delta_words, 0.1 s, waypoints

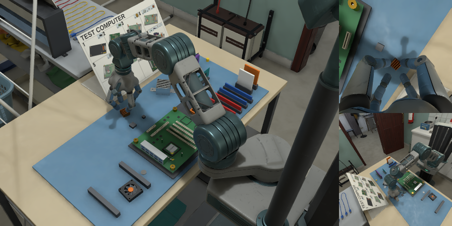R -168 1003 1023, -5 100 -5, -54 1 84, 41, tips 0 -30 157, 30 0 157, 0 30 158, -30 0 157. Base. Camera 1070, 0 72 70, 100 -1 0

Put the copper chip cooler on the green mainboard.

R left 2 down 12 away 2 tipleft 1 open 1t500500500i500500500m500501500r500500500 B500500500
